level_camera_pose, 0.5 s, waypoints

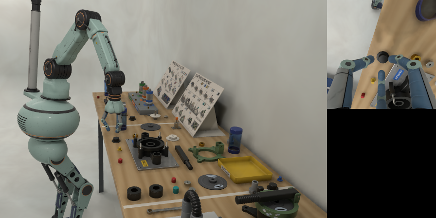R -214 575 1469, -1 100 1, 99 1 13, 39, tips 0 -28 147, 24 14 147, -23 14 146. Base. Camera 641, 2 30 95, 100 -5 0
R447644617499600501599501513039t500500500i500500500m500500500 B500500500

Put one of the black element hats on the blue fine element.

R449655616499600501600501496039i500500501m500500501
